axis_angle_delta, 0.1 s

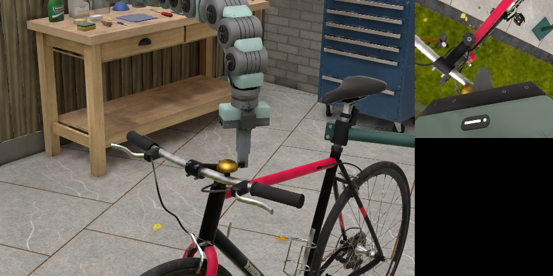R 755 -68 1088, -1 0 -100, 56 83 0, 0. Base. Camera 1726 -1243 1736, -63 68 -36, 73 68 1

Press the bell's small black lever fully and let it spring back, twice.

position: 1.5 -0.3 0.2; rotation: -0.30 -0.94 -0.19 0.5; gripper: 0.0
base: 0.0 0.0 0.0
